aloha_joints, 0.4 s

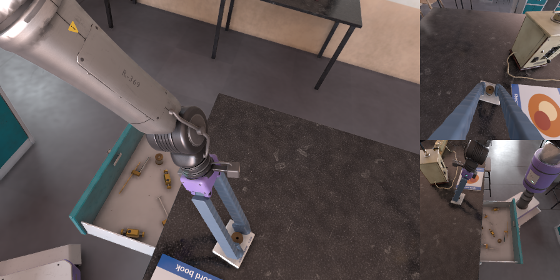R joints 1 41 104 -57 21 -90, 873 -145 951, 37 -31 -88, -64 -77 1, 41. Torso joints 215. Camera 633 -315 1703, 28 54 -80, 94 -30 13
[0.023, 0.708, 1.815, -0.989, 0.373, -1.579, 0.21, 0.215]

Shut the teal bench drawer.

[0.024, 0.710, 1.816, -0.997, 0.371, -1.571, 0.32, 0.215]
